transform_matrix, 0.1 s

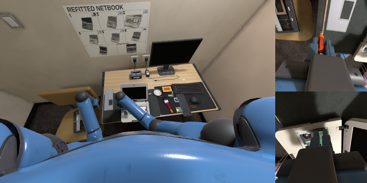R 402 95 797, 0 0 -100, 100 -1 0, 11. L 396 313 880, 9 0 -100, -2 -100 0, 20. Base. Head -5 60. Camera 96 -5 1614, 49 -4 -87, -8 -100 0
right matrix: 0.013 1.000 0.000 0.402 1.000 -0.013 0.001 0.095 0.001 0.000 -1.000 0.797; gripper: 0.011
left matrix: 0.996 -0.017 0.089 0.396 -0.017 -1.000 0.003 0.313 0.089 -0.004 -0.996 0.880; gripper: 0.020
base: 0.000 0.000 0.000
head: -0.081 1.051

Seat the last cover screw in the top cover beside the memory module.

right matrix: 0.014 1.000 -0.001 0.403 1.000 -0.014 0.001 0.095 0.001 -0.001 -1.000 0.794
left matrix: 0.996 -0.017 0.089 0.397 -0.017 -1.000 0.003 0.313 0.089 -0.004 -0.996 0.880; gripper: 0.000
